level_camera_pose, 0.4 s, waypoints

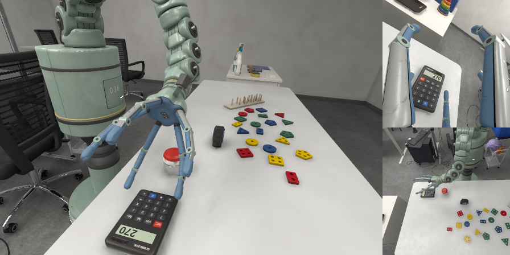R -84 218 258, -22 41 -88, -85 36 38, 179, tips 0 -97 192, 90 -29 193, 55 76 193, -56 77 193, -92 -30 192. Camera 365, 2 45 89, 100 -4 0
R479554314478541412415536538179t500500500i500500500m500500500r500500500l500500500

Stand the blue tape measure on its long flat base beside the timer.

R484552329480557420439556556165t500511500i496501498m498496498r505493499l510503500
